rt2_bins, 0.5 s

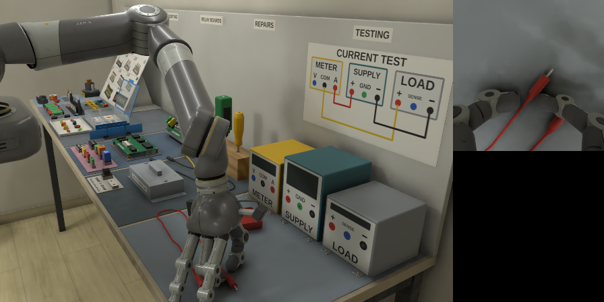R 402 -401 4, 4 -19 -98, -91 -41 4, 19, tips 0 -23 157, 30 125 157, 0 19 160, -30 125 157. Base. Camera 26 -950 509, 53 77 -35, 83 -56 0

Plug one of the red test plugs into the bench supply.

0 128 128 128 128 128 128 237 128 125 128 128 128 128 128 122 128 128 128 128 128 128 128
